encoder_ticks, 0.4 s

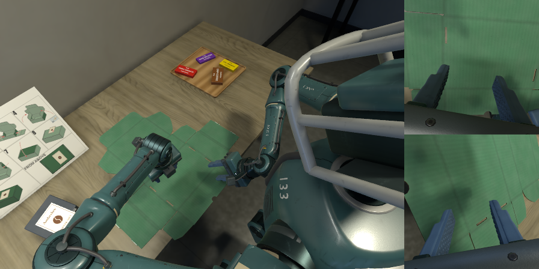R joints 67 30 -119 133 -1 -87 32, 345 -52 71, 71 22 -67, 70 -10 71, 48. L joints 96 31 -109 106 83 -65 68, 453 79 133, 14 -10 -98, -16 -98 8, 60. Torso joints 432. Base. Camera 116 281 863, 38 -44 -81, -78 -63 -2
2808,2387,693,3565,2034,1060,2407,48,3135,2396,803,3249,2995,1310,2816,60,432,0,0,2048

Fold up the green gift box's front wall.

2724,2456,600,3599,1801,1203,2386,48,3127,2323,816,3145,3100,1218,2859,60,431,0,0,2048
